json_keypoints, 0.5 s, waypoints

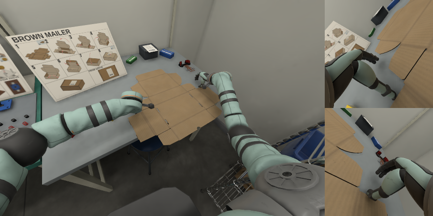R 653 -514 822, 34 -3 -94, 94 -8 34, 43, tips 12 9 103, 18 65 105, 4 65 105. L 597 -79 817, 19 -1 -98, -98 9 -19, 81, tips 12 11 103, 18 -89 104, 3 -90 105. Base. Head -22 40. Camera 175 -32 1296, 57 -29 -77, -37 -93 8
{"right": {"points": [612.7, -510.0, 934.9, 623.7, -511.2, 811.2, 682.9, -516.3, 832.7], "thumb": [11.9, 9.2, 103.4], "index": [17.6, 65.2, 105.3], "middle": [3.7, 65.0, 105.2]}, "left": {"points": [574.6, -77.3, 935.0, 548.3, -74.1, 807.7, 646.6, -83.2, 826.8], "thumb": [12.1, 11.2, 102.7], "index": [17.8, -89.0, 104.3], "middle": [3.4, -89.5, 105.3]}, "base": [0.0, 0.0, 0.000], "head": [-0.384, 0.697]}

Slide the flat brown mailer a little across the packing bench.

{"right": {"points": [612.3, -509.7, 931.0, 622.7, -511.1, 807.2, 682.9, -516.3, 829.0], "thumb": [13.1, 8.9, 102.3], "index": [17.5, 65.4, 105.3], "middle": [3.7, 65.1, 105.3]}, "left": {"points": [572.8, -78.6, 930.8, 547.8, -75.7, 803.1, 645.9, -84.4, 823.4], "thumb": [19.0, 13.3, 101.9], "middle": [3.4, -89.4, 105.3]}}
